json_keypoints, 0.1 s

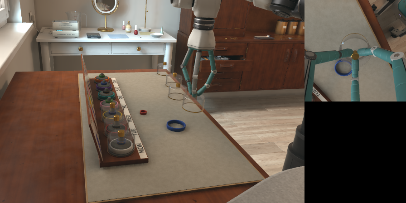R 422 -217 100, 0 0 -100, -20 98 0, 10, tips 0 -11 198, 10 6 199, -10 6 199. Base. Camera 1024 429 438, -52 -76 -40, -84 54 6
{"arm": {"points": [422.0, -216.7, 220.1, 425.2, -231.9, 100.2, 419.2, -202.1, 100.1], "thumb": [0.0, -11.4, 198.0], "index": [9.9, 5.5, 198.7], "middle": [-10.3, 6.0, 198.8]}, "base": [0.0, 0.0, 0.000]}

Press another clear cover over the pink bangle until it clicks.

{"arm": {"points": [475.9, -256.8, 238.8, 478.1, -267.1, 118.9, 474.2, -247.5, 118.8], "thumb": [0.0, -0.6, 194.1], "index": [-5.3, -2.9, 192.2], "middle": [5.8, -2.7, 192.3]}, "base": [-0.1, -0.1, 0.000]}
